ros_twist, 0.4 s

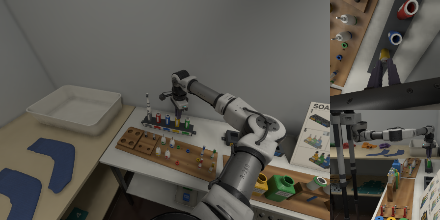R 810 53 913, 1 -1 -100, 85 52 1, 12. Base. Camera 253 16 1426, 75 15 -65, 19 -98 0

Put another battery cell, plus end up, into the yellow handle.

twist: {linear: {x: 0.000, y: 0.000, z: 0.010}, angular: {x: 0.00, y: 0.00, z: 0.00}}
gripper: {position: 0.025}
cmd_vel: {linear: {x: 0.000, y: 0.000}, angular: {z: 0.000}}
